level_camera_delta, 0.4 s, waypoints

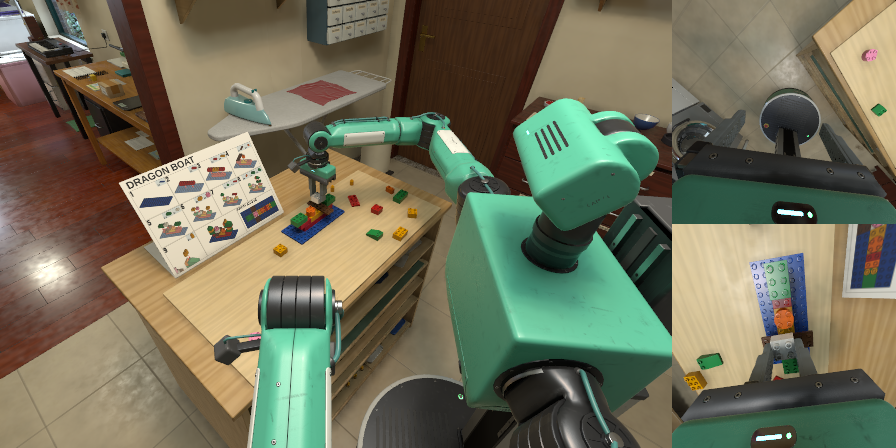R -42 676 940, 0 100 0, -80 0 61, 30. L -34 539 242, 0 100 0, 0 0 100, 110. Base. Camera 792, 2 65 76, 100 -3 0

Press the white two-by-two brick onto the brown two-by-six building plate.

R507529516500504500490 L500500500500501500500 B500500500
